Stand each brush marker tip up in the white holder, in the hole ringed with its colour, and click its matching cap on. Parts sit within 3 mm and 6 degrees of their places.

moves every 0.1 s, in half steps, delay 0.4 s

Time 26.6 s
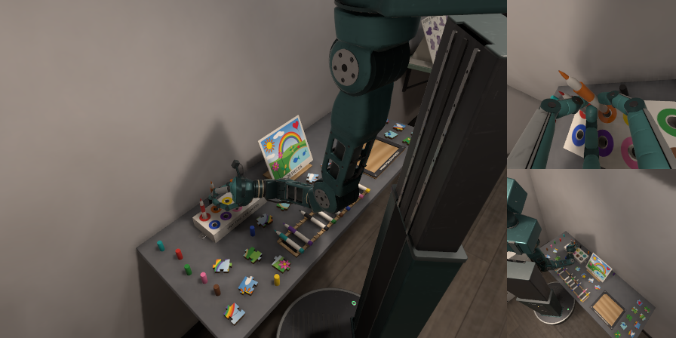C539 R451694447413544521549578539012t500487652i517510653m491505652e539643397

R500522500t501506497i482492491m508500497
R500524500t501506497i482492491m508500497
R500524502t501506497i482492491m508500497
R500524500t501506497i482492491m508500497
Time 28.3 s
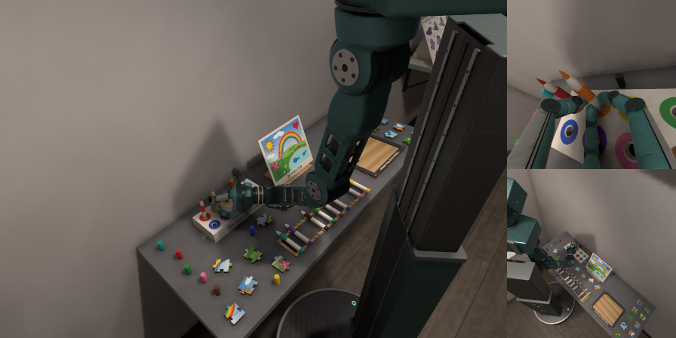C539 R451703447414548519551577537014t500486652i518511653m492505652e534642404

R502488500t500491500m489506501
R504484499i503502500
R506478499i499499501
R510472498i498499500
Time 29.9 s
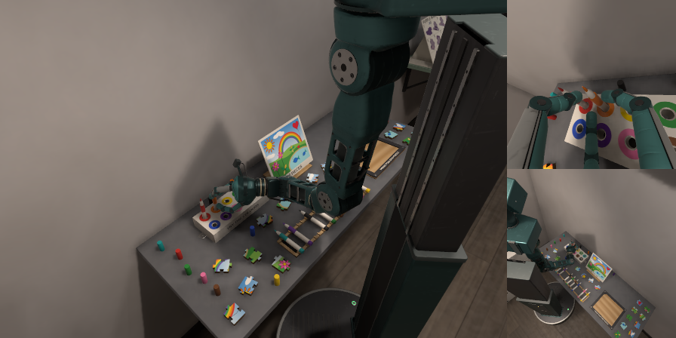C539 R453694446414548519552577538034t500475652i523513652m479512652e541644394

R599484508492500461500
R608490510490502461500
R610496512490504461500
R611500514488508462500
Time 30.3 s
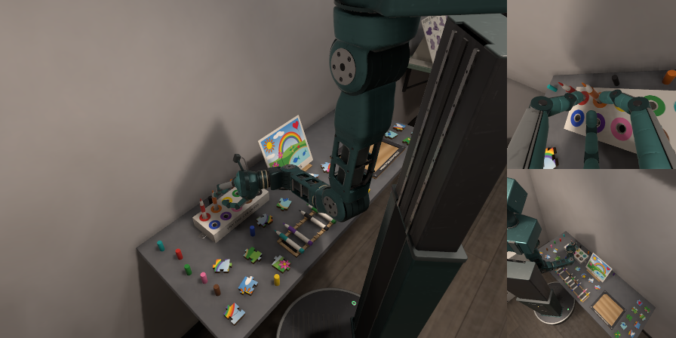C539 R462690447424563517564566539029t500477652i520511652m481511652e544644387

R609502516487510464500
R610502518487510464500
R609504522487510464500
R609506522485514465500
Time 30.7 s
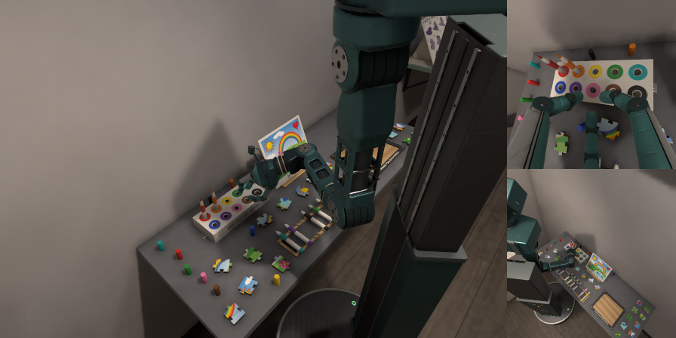C539 R485689449445582513581549534031t500476653i520512653m480512652e544643382

R608508527483516465500
R606508529483516465500
R607508531483518465500
R605512533481520464500
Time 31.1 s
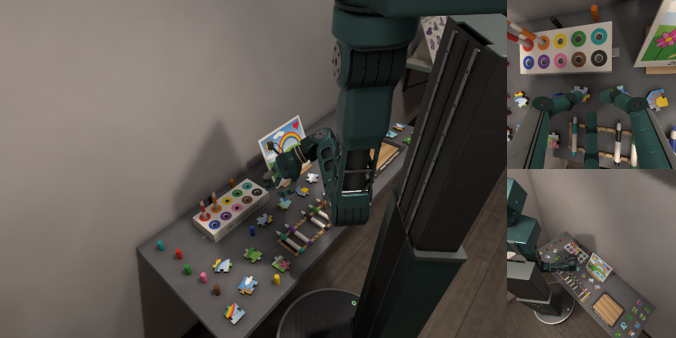C539 R508690452467594509593530523031t500476653i520512653m480512652e543644386

R604514536481524464500
R602514538478526462500
R603516540478530460500
R600518545475532459500
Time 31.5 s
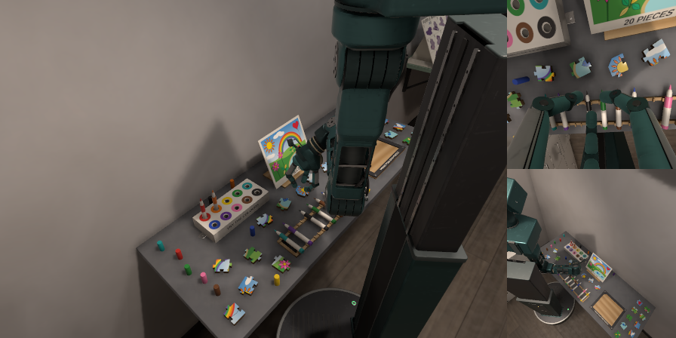C539 R532692458492600500599508507031t500476653i520512653m480512652e544643396

R598520547475534459500
R597524548483524471500
R592528547493510487500
R581532544
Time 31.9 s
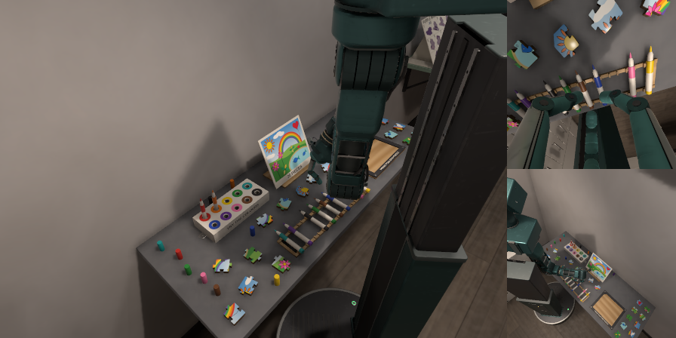C539 R554695465517597483597481487031t500476653i520512653m480512652e548641411

R565534535
R538534521
R515530511
R501518504
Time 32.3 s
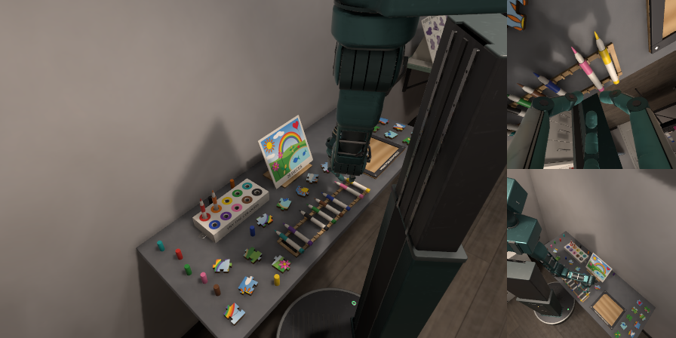C539 R574700475528591469590464477031t500476653i520512653m480512652e555634427

R498506500
hold
hold
R500500500
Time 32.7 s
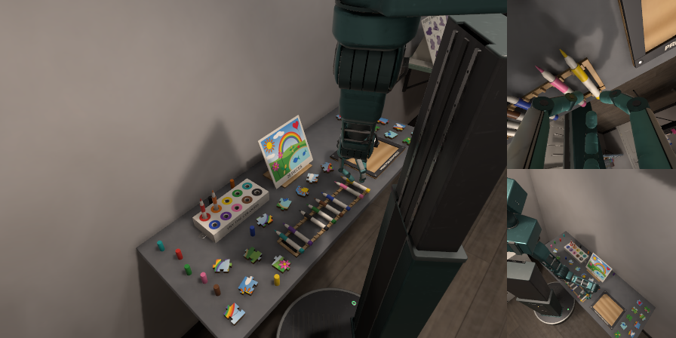C539 R581707479529591469590464477031t500476653i520512653m480512652e558631433

hold
hold
R498508500
R496518501
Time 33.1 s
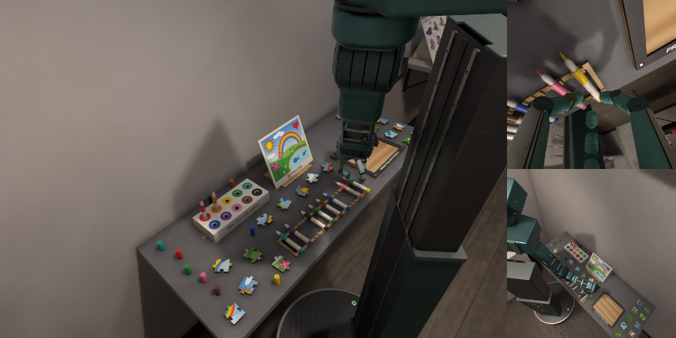C539 R581707479529591469590464477031t500476653i520512653m480512652e558631432

R496526501500500498500
R498530500
R500528500
R500522500
R500512500
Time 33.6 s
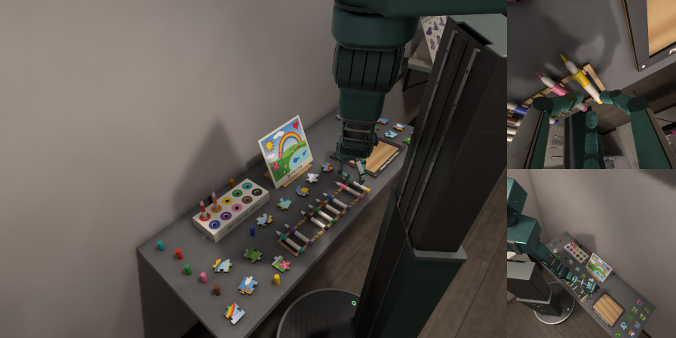C539 R581709479529591469590464477031t500476653i520512653m480512652e558630434

hold
Rt500499500
R502502500t500503500i496498500m502499501
Rt500505500i495497500m503498501
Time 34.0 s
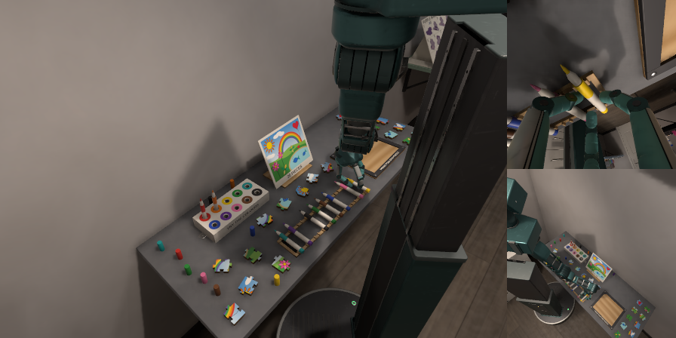C539 R581715479529590469590463477030t500477653i520512653m480512652e559629436

Ri494497499m504498500
Rt500505500i494497499m505497500
Rt500501500i499499500m505497500
Rm505497500
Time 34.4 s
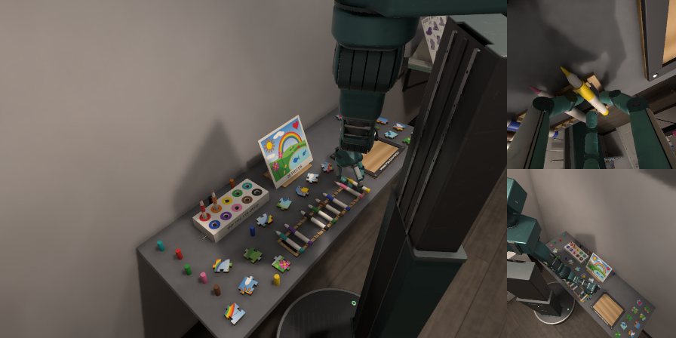C539 R581715479529591469590463477026t500479653i518510653m481511653e559629436

Rm505497499
Rt500503499i496498498m503498499
Rt500507497i491494495m506496496
Rt500509496i488493494m508495495
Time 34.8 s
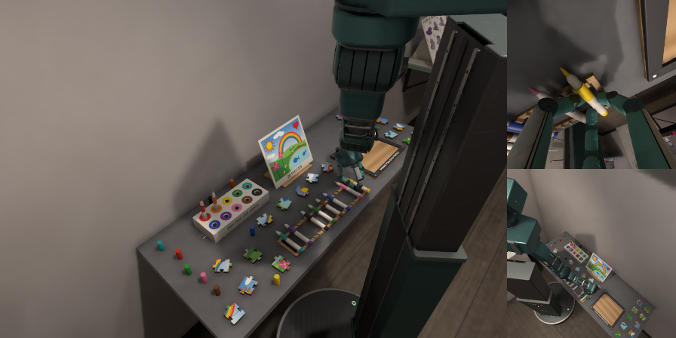C539 R581715479529590469590463477020t500481653i516509653m485508653e559629436

hold
Ri488493494
Rt500506498
Rm508496496
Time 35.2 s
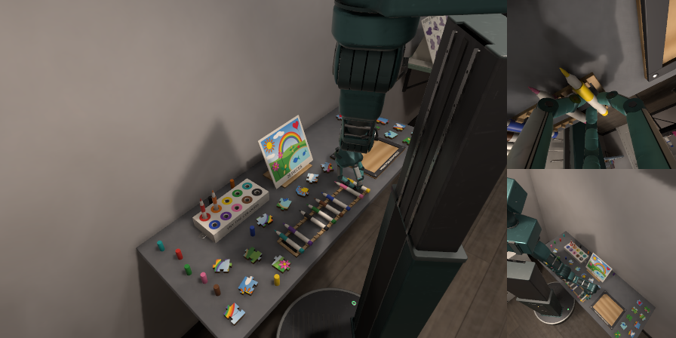C539 R581715479530590469590463477016t500484652i516509653m487507652e559629436

Rm508496496
R500498500t500506497i487492493
R500488500m509496496
R498474499m509496496
R488460493t500506497m509496495
R473454484m509497495
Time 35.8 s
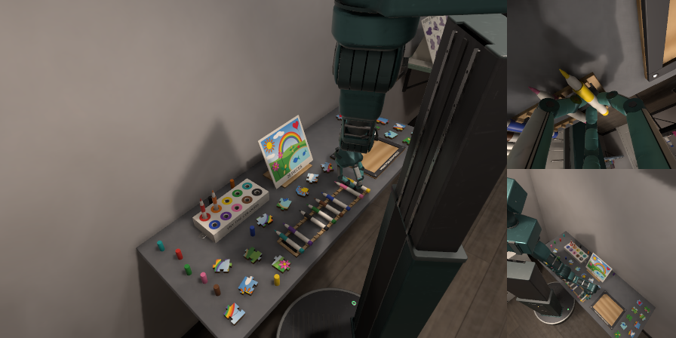C539 R581715479529590469590463477015t500485652i516509653m488507652e559629436

R446454472t500507497i485491492m510496495
R421458464m509497495
R405464460501500504500m509497495
R399468459504498509500i485490492m509497495
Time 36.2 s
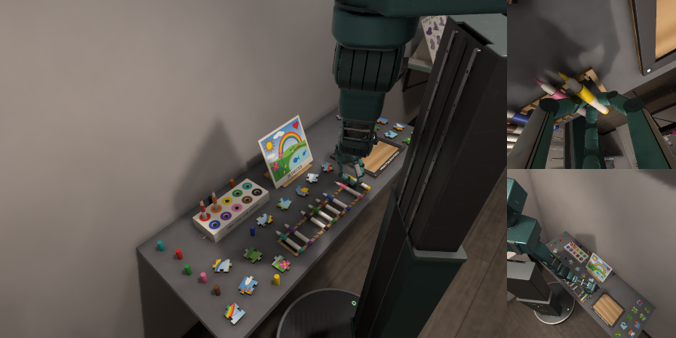C539 R579709478529591470590463477014t500485652i516509653m489506652e556633430

R397472460514494521500i485490492m509498496
R396474462523492533500t501506497i485490492m509498496
R397478466527490541500t501506497i484490492m509498496
R395480469527490543500t501506497i484490492m509499496
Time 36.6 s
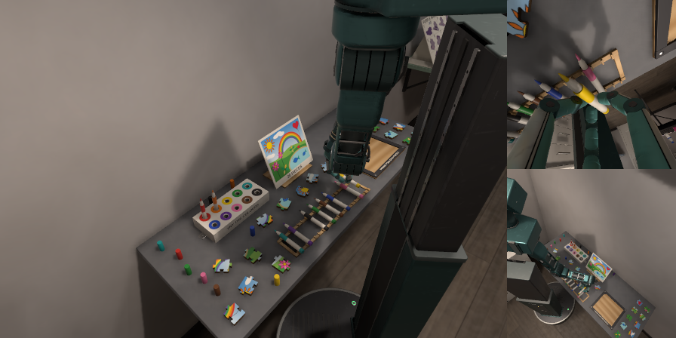C539 R563700471528592471591465477014t500486651i516509653m490506651e548639417

R392482471527490541500t501506497m509499496
R391484476526492539500t501506497i484490491m509499496
R391486478526492539500t501506497i484490491m509499496
R392486480526490539500t501506497i484490491m509500496
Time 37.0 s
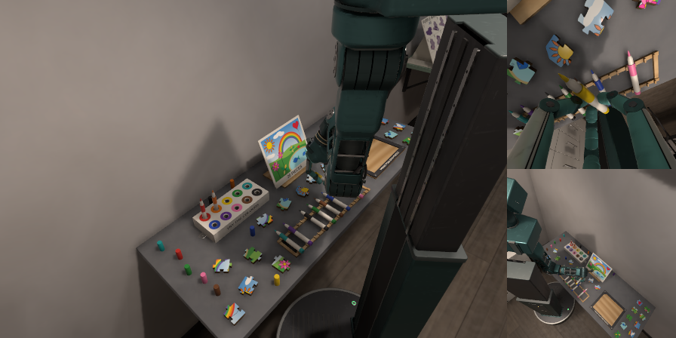C539 R541695464507599488597490479014t500486651i516510653m490506651e544643400

R390488482526490539500t501506497i484490491m509500496
R391490484527492541500t501506497i484490491m509500496
R389494486527492541500t501506498i484490491m509500497
R390496490529490542500t501505498i484489491m508500497
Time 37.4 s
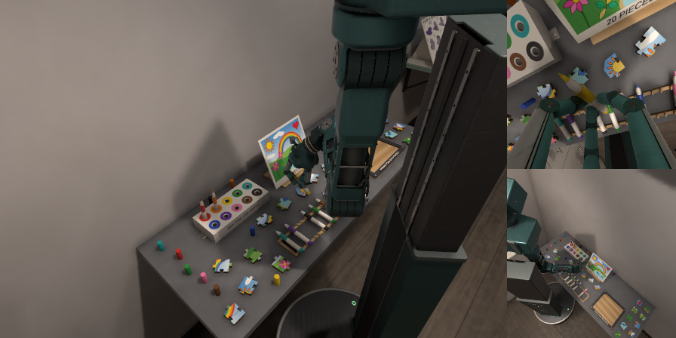C539 R518692460481598506597520487014t500486651i516510653m490506651e543644386

R389498493530488544500t501505498i484489491m508501497
R389500495532488546500t501506497i484489490m508501496
R396506495533490548500t501506497i484489490m508501496
R407510499532490546500t501506497i484489491m508501497
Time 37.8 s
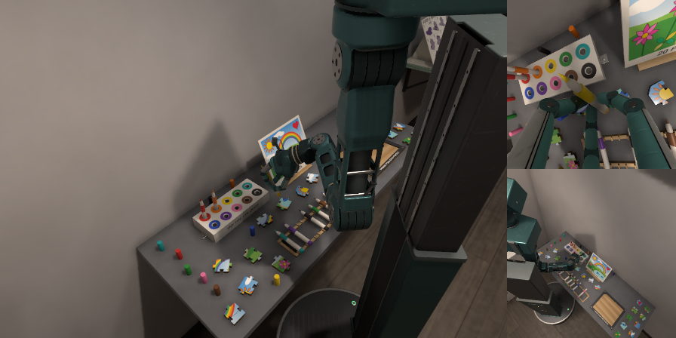C539 R494689457455586522589546500014t500486652i516509653m490506651e545643379

R422516503526492537500t501506497i484489491m508501497
R437518505517494527500t501506497i484489491m508502497
R460524504508498515500t501506497i484489491m508502497
R480524501t501505497i484489490m508502497
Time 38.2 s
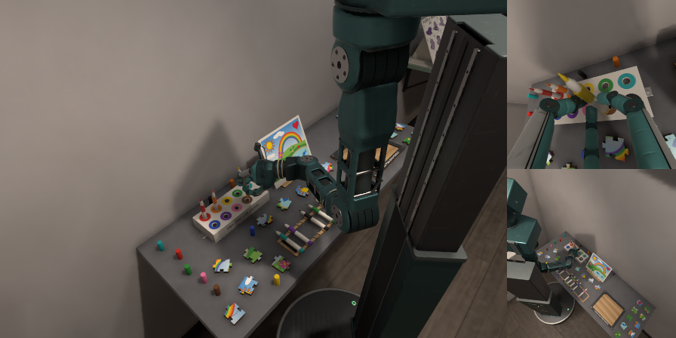C539 R471689456428561533569570520014t500486652i516509653m489506651e546643383

R494518500t501505497i484489490m508502497
Rt501506498i484489491m508502498
Rt501506498i484489491m508502498
Rt501506498i484489491m508502498
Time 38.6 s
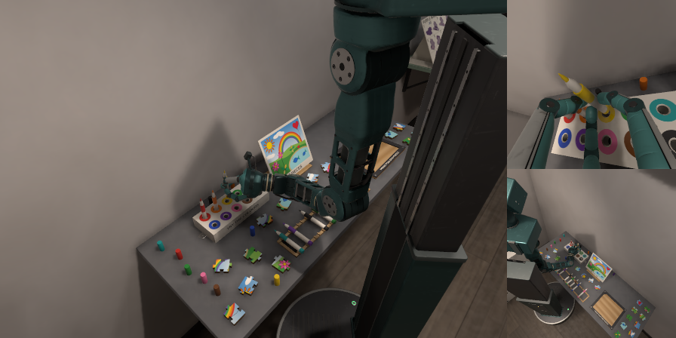C539 R460693457419545537556577530014t500486651i516509653m489506651e542644392

Rt501506497i484489491m508502497
Rt501506497i484489491m508502497
Rt501506497i484489491m508502497
Rt501506497i484489490m508502497
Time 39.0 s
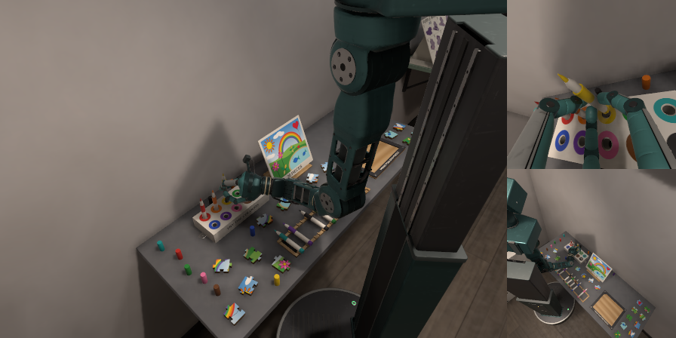C539 R459694456419545537556577530014t500486652i516509653m490506651e542644393

Rt501506497i484488490m508502497
R500500498500500498500t501506497i484488490m508502497
R500502498497500497500t501505497i484488490m508502497
R500502498493500496500t501505497i484488490m508502497
R500504500493500496500t501506497i484488490m508502497
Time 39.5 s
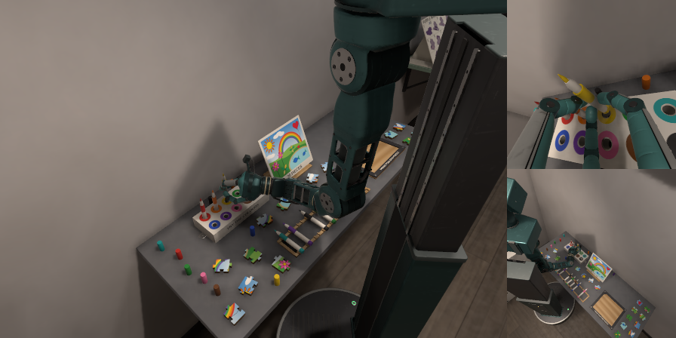C539 R459694456419545537556577529014t500486651i516509653m490506651e542644393

R500508500495500497500t501506498i484488491m508502498
R500514500497500497500t501506498i484488491m508502498
R500518500t501506497i484488490m508502497
R500522500t501506497i484488490m508502497
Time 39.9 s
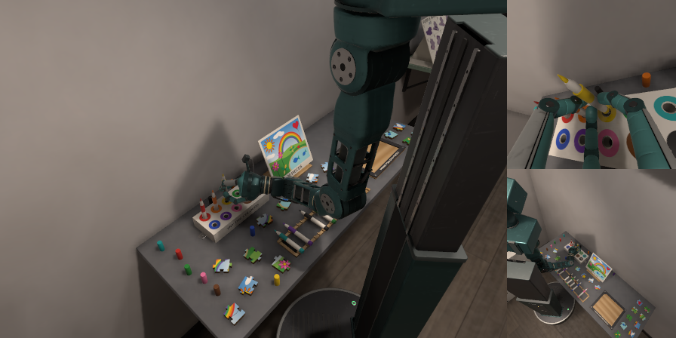C539 R459695456420549535558577527014t500486651i516509653m490506651e542644392

R500524500t501506497i484488490m508502497
R500524500t501505497i484488490m508502497
R500522500t501505497i484488490m508502497
R500520500t501506497i484488490m508502497
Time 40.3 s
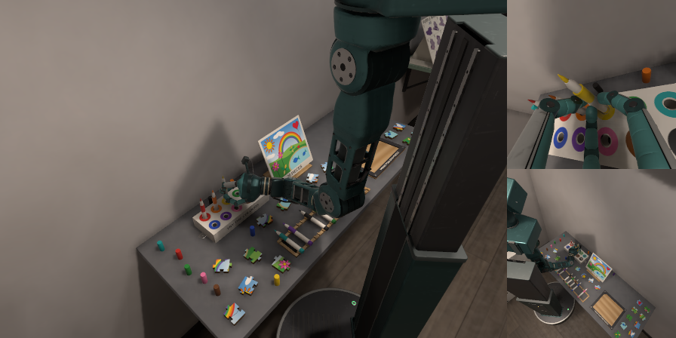C539 R459698456421551534560576526014t500486651i516509653m490506651e541644394

R500512500t501506498i484488490m508502497
Rt501506498i484488490m508502497
Rt501506498i484488491m508502498
Rt501506497i484488490m508502497
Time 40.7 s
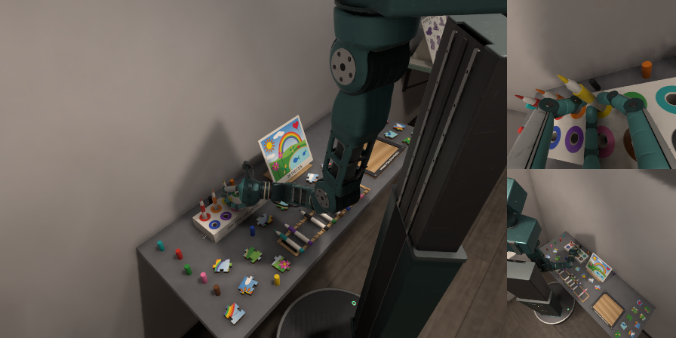C539 R459703456421550534559576526014t500486651i516509653m490506651e539643398

Rt501504498i487491493m505501498
R500506500t500501499i496497498m502501499
Rt500499500i501500500m499500500
R500502500t500499500m498501500
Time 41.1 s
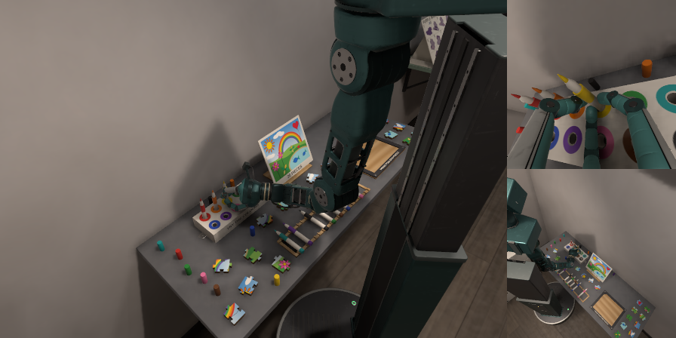C539 R459703456421550534559576526013t500486652i516509653m490506651e539643398

R500498500t500498500i501501500m497502500
R500494500t500497500i501501499m496502500
R502492500t500494500i504502499m491505501
R503490497t500492500i505503499m487507501
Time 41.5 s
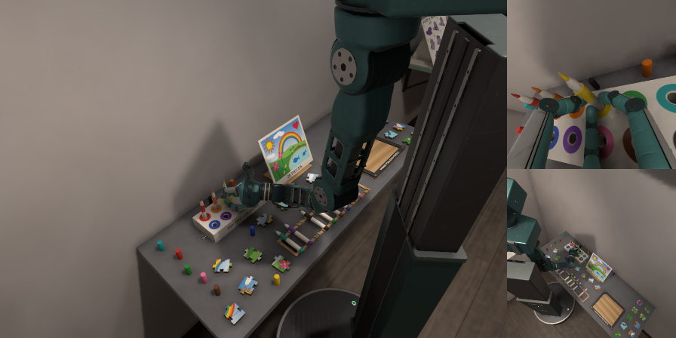C539 R459703456421550534559576525016t500484652i518511653m490506651e539643398

R507488496t500493501i503502500m491505502
R515488492m492505501
R522488490m495503501
R528484489m499501500
